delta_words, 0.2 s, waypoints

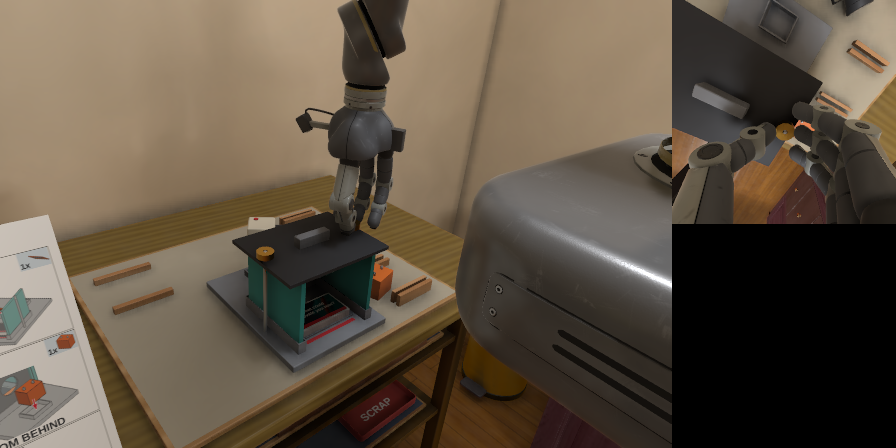R 50 327 676, 0 100 0, 39 0 92, 21, tips 0 -22 176, 30 18 177, 0 23 179, -30 18 178. Base. Camera 504, 3 45 89, 100 -7 0

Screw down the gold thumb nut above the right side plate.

R left 1 near 1 cw 14 close 16t500508498i500497500m500491498r500497499 B500500500
